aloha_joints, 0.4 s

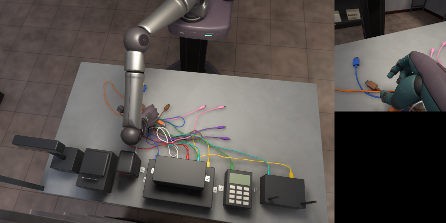R joints 28 84 39 46 144 -110 56, 504 -156 877, -39 -36 -84, -72 69 4, 16, tips 15 25 124, 15 70 126, 7 43 74, -9 40 66, -22 39 59. Torso joints 755. Base. Camera 942 98 1950, -38 -13 -91, -17 98 -7
[0.493, 1.464, 0.689, 0.798, 2.514, -1.921, 0.980, 0.17, 0.015, 0.025, 0.124, 0.015, 0.070, 0.126, 0.007, 0.043, 0.074, -0.009, 0.040, 0.066, -0.022, 0.039, 0.059, 0.755, 0.000, 0.000, 0.000]

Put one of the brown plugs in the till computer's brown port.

[0.599, 1.484, 0.712, 0.813, 2.622, -1.859, 1.120, 0.17, 0.015, 0.025, 0.124, 0.015, 0.069, 0.126, 0.006, 0.043, 0.074, -0.009, 0.040, 0.066, -0.022, 0.039, 0.060, 0.755, 0.000, 0.000, 0.000]
